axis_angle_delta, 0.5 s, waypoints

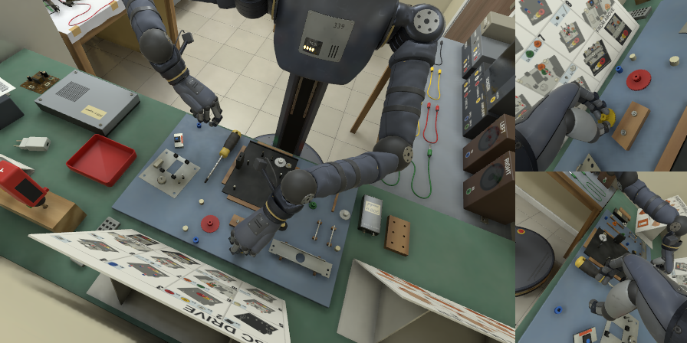R 356 -265 109, 0 0 -100, 14 99 0, 35, tips 15 21 124, 23 72 125, 6 72 125, -10 40 66, -22 39 60. L 645 -56 31, 4 -3 -100, -79 61 -5, 9, tips 15 -34 124, 24 -59 125, 6 -58 125, -10 -40 59, -21 -41 53. Camera 869 -32 708, -54 -6 -84, -26 96 10

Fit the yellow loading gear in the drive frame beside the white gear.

right position: 0.0 0.0 0.0; gripper: 3.5; thumb: 0.0 0.0 0.0; index: 0.0 0.0 0.0; middle: 0.0 0.0 0.0; ring: 0.0 0.0 0.0; little: 0.0 0.0 0.0
left position: 0.0 0.0 0.9; rotation: 0.56 -0.57 0.61 0.1; gripper: 0.0; thumb: 0.1 -0.7 -0.2; index: -0.1 0.6 -0.2; middle: 0.0 0.2 0.0; ring: -0.1 -0.3 -0.2; little: 0.0 -0.1 0.0
